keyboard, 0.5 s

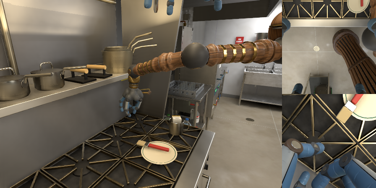R -63 459 1016, -8 100 4, -51 -1 -86, 35, tips 0 -27 179, -25 0 125, 0 27 179, -80 0 179. L 127 -101 540, 0 100 0, -23 0 97, 195, tips 0 110 179, 110 0 179, 0 -110 179, -110 0 179. Camera 1629, 0 31 95, 100 0 0

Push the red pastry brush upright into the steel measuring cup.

R> d88 f47 s41 i4 q4 j8 L> d1 s1
